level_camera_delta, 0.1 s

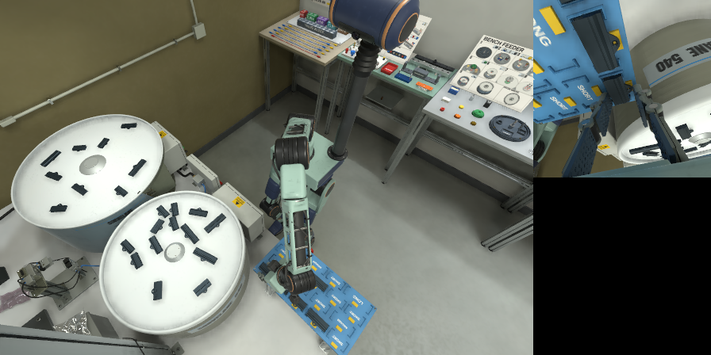R -27 1004 272, -36 87 33, -69 -1 -72, 38. Base. Camera 1011, -2 82 57, 100 3 0

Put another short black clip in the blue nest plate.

R500500500500500500514 B500500500
